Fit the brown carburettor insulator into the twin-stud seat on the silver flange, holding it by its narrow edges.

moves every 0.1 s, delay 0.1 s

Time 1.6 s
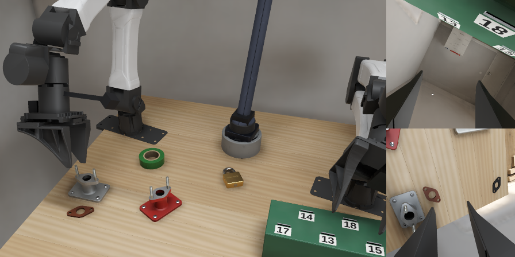C534 R445622403497591459475459412045 L565619365455531416589526462075

R492548500529470530500
R491540505529471525500
R491530509525476519500
R492520510521481514500
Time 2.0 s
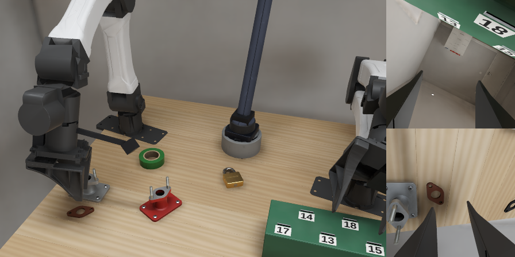C534 R445637400481596481509482402045 L565619365455531416589526462075

R493512511515487510500
hold
R496503508506495504500
hold
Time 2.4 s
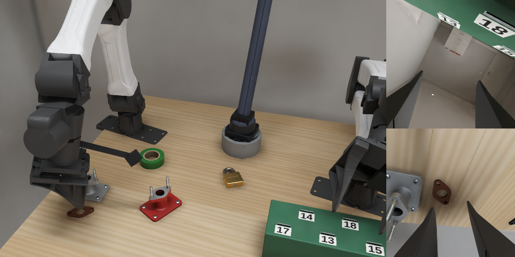C534 R444641401474596491522497402045 L566619365455531416589526462075

hold
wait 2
R497505503502498501500
R495510503503498501500
R493515504504498501500
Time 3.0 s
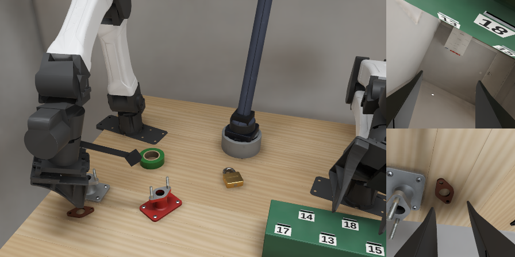C534 R443641402474596492523498403045 L565619365455531416589526462075

R492519503504497502500
R491520502
R492519501501497502500
R494516499
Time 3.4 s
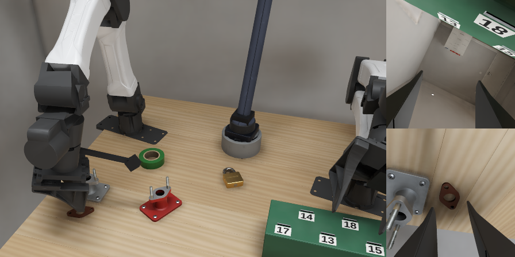C534 R442646404474596497524503403045 L565619365455531416589526462075

R495512497
hold
hold
hold
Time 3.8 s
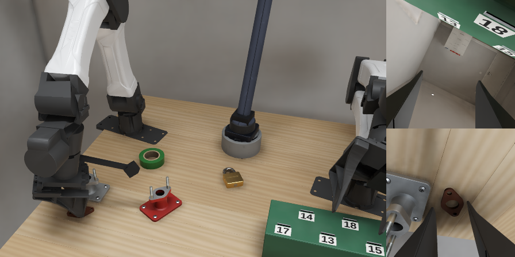C534 R441649404473596497525504403045 L565619365455531416589526462075

R498502498
hold
hold
R497503500
R496505499500499501494
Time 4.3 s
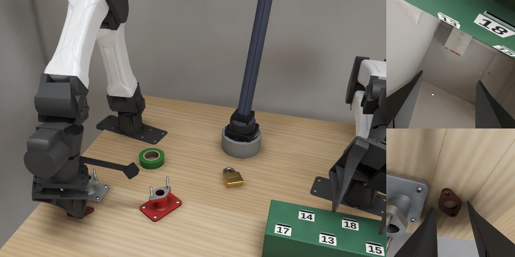C534 R441650404473596496525503403045 L565619365455531416589526462075

hold
R497504499500499501494
hold
R498502499500499501494
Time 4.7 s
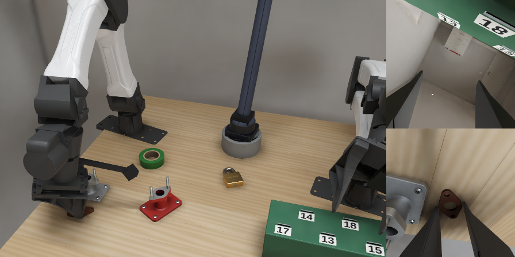C534 R440651404473596496525503403035 L565619365455531416589526462075

hold
R498502500501499501494
hold
hold
hold
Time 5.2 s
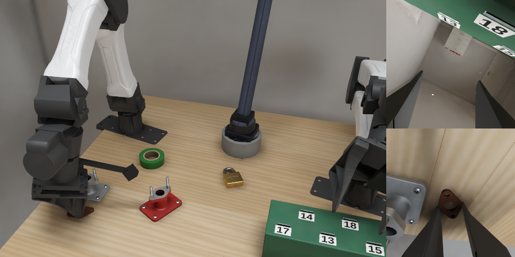C534 R440651403473596496526503403031 L565619365455531416589526462075

R498497501
R498492502500500501500
R499484504500503501500
R499474506500506501500
R500465511500512500500
R501459517500518500500
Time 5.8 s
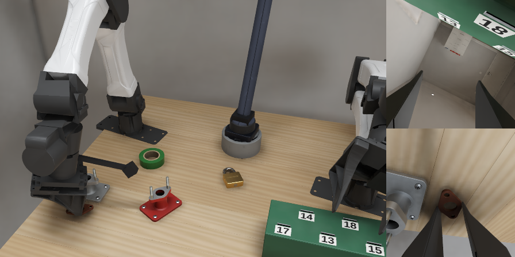C534 R440649403473596495525502403031 L565619365455531416589526462075

R502458525500523500500
R503460532501526499500
R503466537501528499500
R502473539501529499500
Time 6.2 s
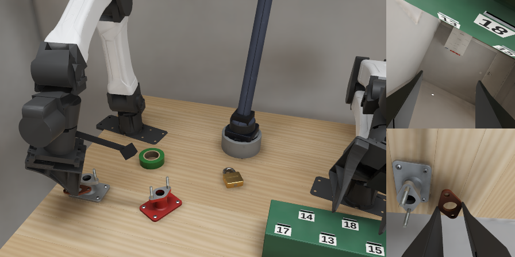C534 R441636406472596495510498400031 L565619365455531416589526462075

R503484536501527500500
R503495532502524500500
R502503523502519500500
R501505515501514501500
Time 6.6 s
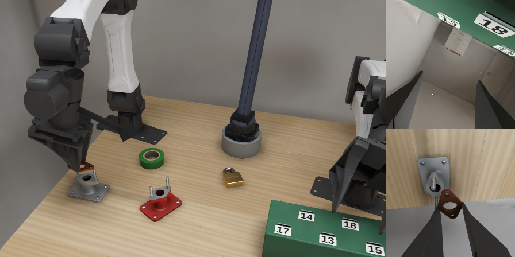C534 R441629415473596500489496401031 L565619365455531416589526462075

R500504507500510501500
R499502503
hold
hold
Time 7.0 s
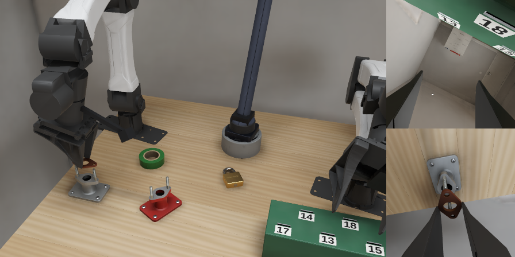C534 R442630419473596505476498403031 L565619365455531416589526462075

R498502502501503501500
R497504503502504500500
R497506503503504500500
R497507503504504500500
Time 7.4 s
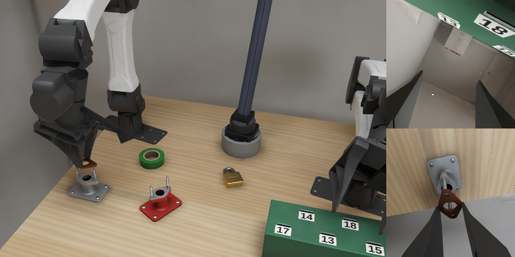C534 R442631419473596505474498403031 L565619365455531416589526462075

hold
hold
R499501502
hold
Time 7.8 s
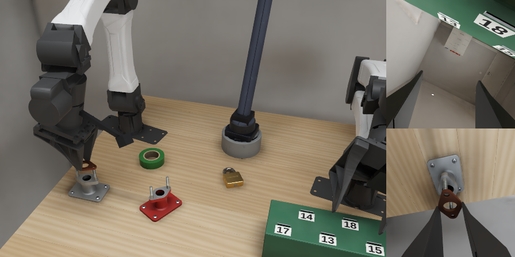C534 R442632420474596509472501404031 L565619365455531416589526462075

hold
R499501502
R499502503501500501500
R499505503502500500500
R498507502503500500500
R498507501503500500500
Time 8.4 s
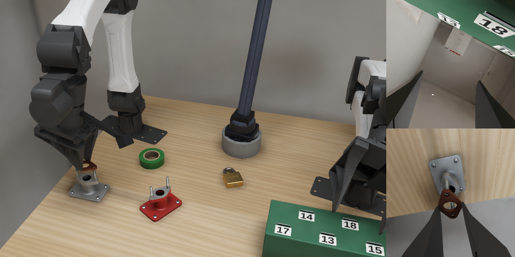C534 R442633420474596510472502404031 L565619365455531416589526462075

hold
hold
R499500500499499501500
R499496500498499501500
R499495499497499501500
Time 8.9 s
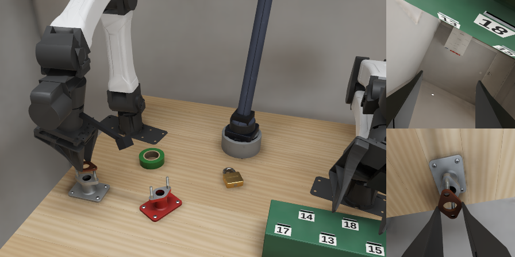C534 R442634420474596511471503404031 L565619365455531416589526462075

R499496499498498501500
hold
R499499499
hold
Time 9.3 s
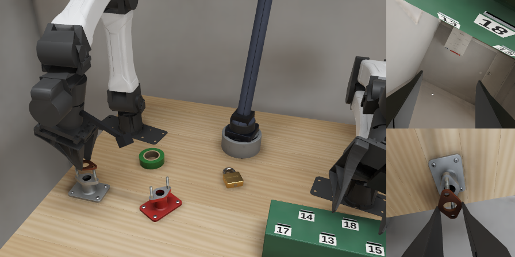C534 R442632420474596509472501404031 L565619365455531416589526462075

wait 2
R498500499500498501500
R498504499501498500500
R498507499503498500500
hold
R499505499
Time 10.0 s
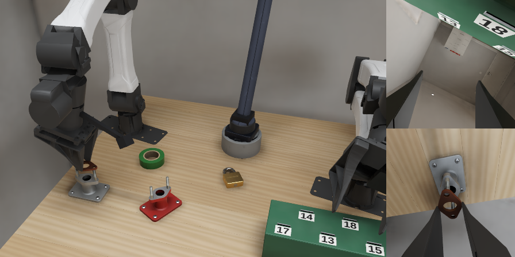C534 R442633420474596510473503404031 L565619365455531416589526462075

hold
hold
R498499498499499501500
R498496498497499501500
R498495498
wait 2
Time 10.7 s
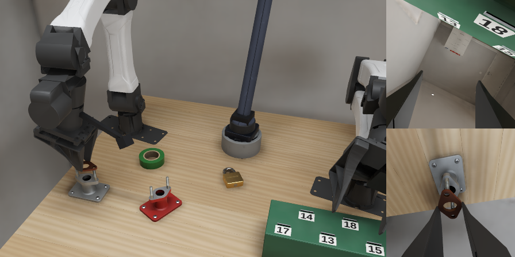C534 R442633420474596509473502404031 L565619365455531416589526462075

R499499499499499501500
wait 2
R499499500
R499500500500499501500
R499504500502499500500
R499508500503499500500
hold
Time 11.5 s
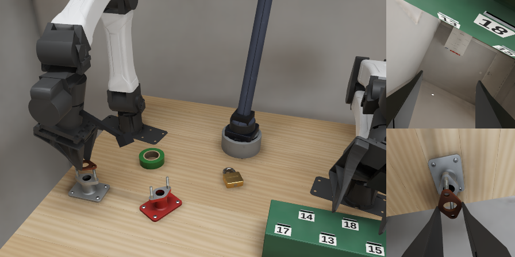C534 R442632420474596509474501404031 L565619365455531416589526462075

R499505499502499500500
hold
hold
hold
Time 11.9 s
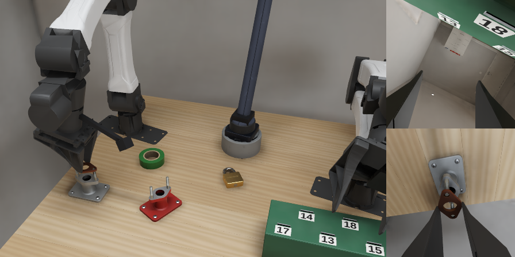C534 R442634420474596511474504404031 L565619365455531416589526462075

hold
R500504499
R500507499499499500500
R500512499
R500515499
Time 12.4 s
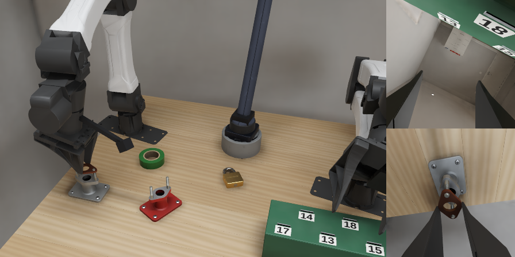C534 R442635420474596511474504404031 L565619365455531416589526462075

R500515498
R500514498
R500511498
R499509499
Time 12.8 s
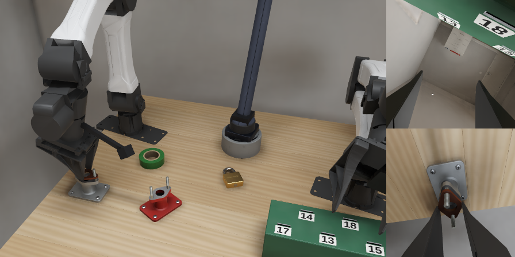C534 R442639420474596511474504404031 L565619365455531416589526462075

hold
hold
R500502499
hold
hold
R500500500500500500500
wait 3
R500500500500500500520
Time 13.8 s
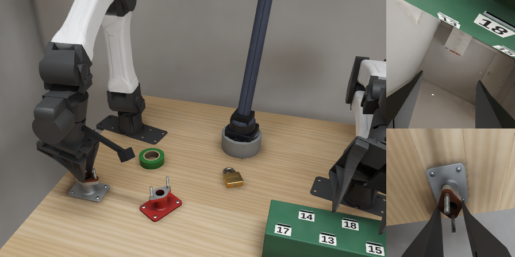C534 R442641420474596511474504404031 L565619365455531416589526462075

hold
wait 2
R500499500
R499495499
R499489499498499499500
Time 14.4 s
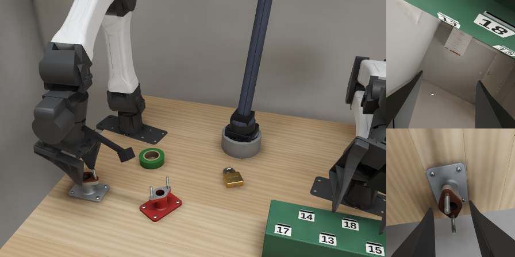C534 R442641420474596511474504404051 L565619365455531416589526462075

R500480498495498498500
R501473500492497497500
R503469501488495495500
R504469503485494493500
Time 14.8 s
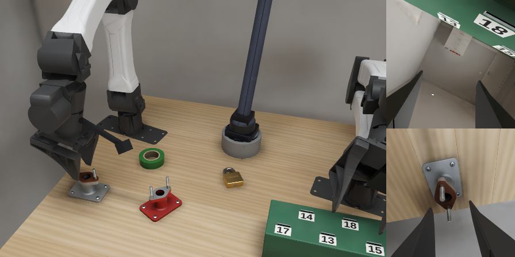C534 R441635419474596504474497404051 L565619365455531416589526462075

R506469503483493492500
R507471504481492491500
R508471504479491491500
R508473505478491491500
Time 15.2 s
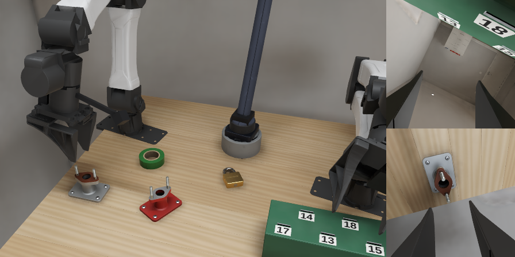C534 R441626421479597487476482405051 L565619365455531416589526462075

R509477506480491491500
R509482506482491492500
R509487505486492494500
R508491503489493495500
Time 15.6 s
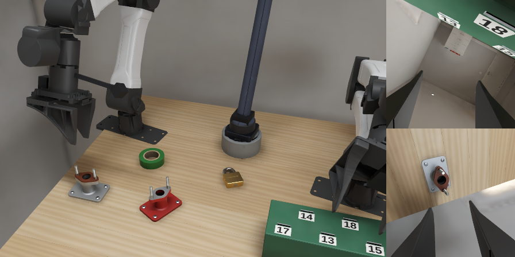C534 R442619424487594469478466408051 L565619365455531416589526462075

R506494500493494497500
hold
hold
R502499498
